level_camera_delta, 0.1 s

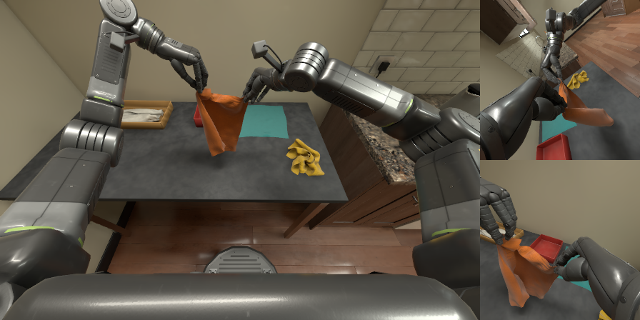R 20 295 478, -52 85 11, -4 -15 99, 0, tips 14 42 125, 22 48 125, 8 50 125, -13 47 122, -28 49 109. L -128 260 474, 24 97 0, -97 24 1, 0, tips 12 -45 124, 22 -50 125, 2 -52 126, -13 -47 121, -28 -48 109. Base. Head 0 53. Camera 593, 0 80 60, 100 0 0

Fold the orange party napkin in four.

R518482511501511493501t506536481i497481490m497489494r500501500l501500501 L500500500t508467482i497521489m502512493r500500500l500500500 B500500500
